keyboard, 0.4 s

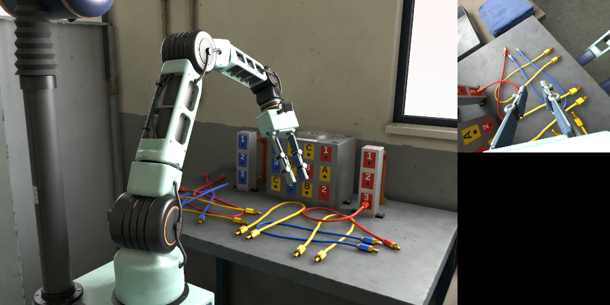R 180 320 1120, 31 86 -41, -81 1 -59, 34. Base. Camera 474, 0 23 97, 100 0 0

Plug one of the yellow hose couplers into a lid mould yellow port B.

> a35 f13 s9 e16
